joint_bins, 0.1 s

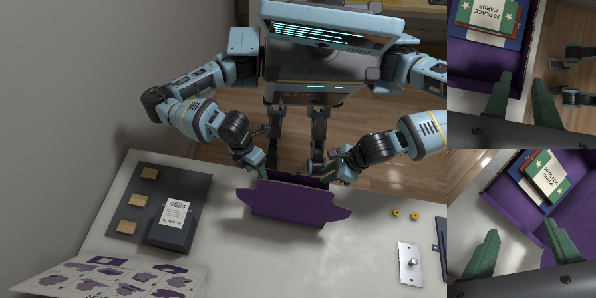R joints 118 56 -72 123 -83 83 -73, 451 -182 959, 13 32 -94, 60 72 33, 56. L joints 148 33 -116 117 -60 46 -30, 426 39 921, -7 -46 -88, -99 14 0, 26. Torso joints 348. Base. Camera 924 -173 1812, -54 -12 -83, -11 99 -7

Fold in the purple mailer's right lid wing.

124 138 132 127 134 122 129 129 124 123 125 127 122 122 132 55 128 128 128 128
